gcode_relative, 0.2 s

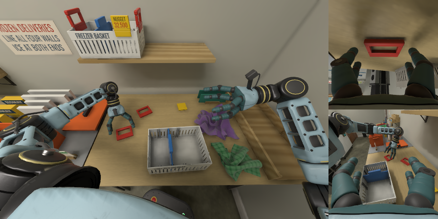R 447 -32 294, -31 91 -27, 95 28 -14, 108, tips 19 -62 131, 19 62 131, -19 62 131, -19 -62 132. L 358 366 42, -40 -34 -85, 65 -76 0, 107, tips 19 62 131, 19 -62 131, -19 -62 131, -19 62 131. Base. Head 20 48. Camera 127 28 570, 62 23 -75, 35 -94 0

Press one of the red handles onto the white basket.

T1 G91 G1 X0.0 Y0.0 Z0.0 A0.0 B0.0 C0.0 S108.0
T2 G91 G1 X0.9 Y-0.2 Z-8.7 A-0.5 B-0.1 C0.0 S107.7
